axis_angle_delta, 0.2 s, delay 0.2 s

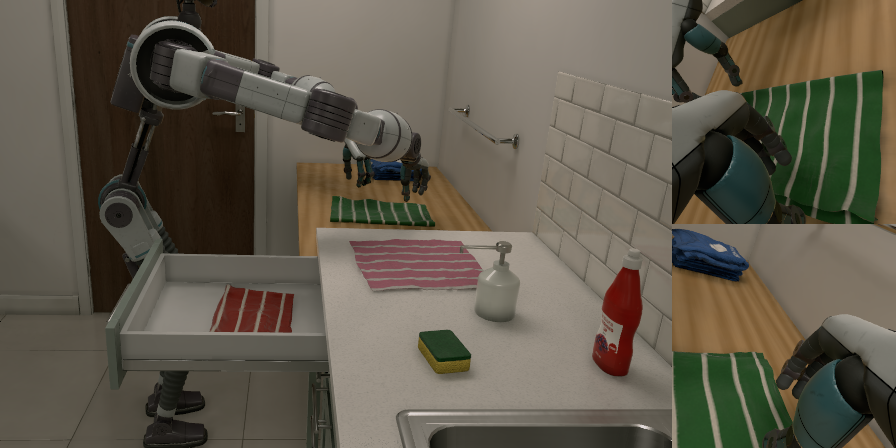R 818 -105 906, 7 19 -98, 77 61 18, 48, tips 21 24 154, 30 92 155, 6 92 155. L 669 86 905, 5 17 -98, -40 90 13, 48, tips 21 -24 154, 30 -92 155, 6 -92 155. Base. Camera 31 -2035 1503, 25 91 -33, 97 -25 5

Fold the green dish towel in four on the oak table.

right position: -3.1 -0.7 -1.3; rotation: -0.20 0.21 -0.96 14.9; thumb: 0.0 0.0 0.0; index: 0.0 0.0 0.0; middle: 0.0 0.0 0.0
left position: 3.1 -0.8 -1.2; rotation: -0.28 -0.08 0.96 15.4; gripper: 4.8; thumb: 0.0 0.0 0.0; index: 0.0 0.0 0.0; middle: 0.0 0.0 0.0
base: 0.0 0.0 0.0
